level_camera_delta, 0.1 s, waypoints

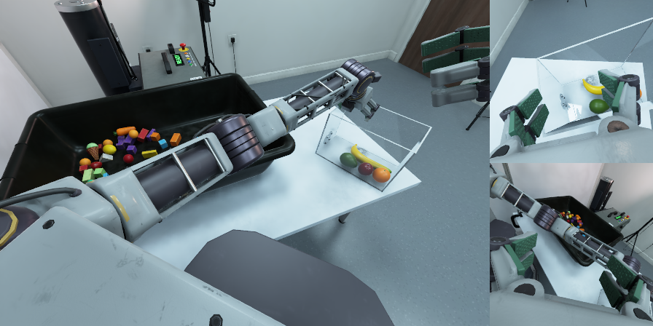R 282 156 324, -78 52 34, 42 4 91, 112. L 406 454 662, 48 75 46, 69 0 -72, 96. Camera 706, 0 75 66, 100 0 0

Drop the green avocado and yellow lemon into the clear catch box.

R500500500500500500500 L471482495500500500500
